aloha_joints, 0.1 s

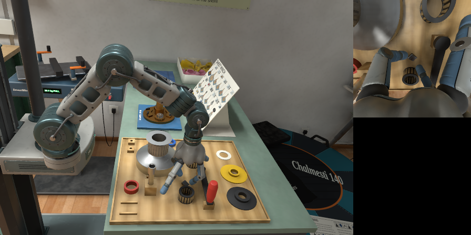R joints 67 -69 32 96 0 52 48, 540 -138 887, 0 0 -100, 70 -71 0, 36, tips 0 -28 157, 124 0 138, 0 27 158, -124 0 138. Torso joints 583. Base. Camera 374 -851 1550, 13 86 -50, 99 -9 10
[1.175, -1.211, 0.560, 1.678, -0.002, 0.906, 0.831, 0.22, 0.000, -0.028, 0.157, 0.124, 0.000, 0.138, 0.000, 0.027, 0.158, -0.124, 0.000, 0.138, 0.583, 0.000, 0.000, 0.000]

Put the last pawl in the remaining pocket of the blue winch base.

[1.175, -1.211, 0.590, 1.687, -0.002, 0.868, 0.799, 0.23, 0.000, -0.028, 0.157, 0.124, 0.000, 0.138, 0.000, 0.027, 0.158, -0.124, 0.000, 0.138, 0.583, 0.000, 0.000, 0.000]
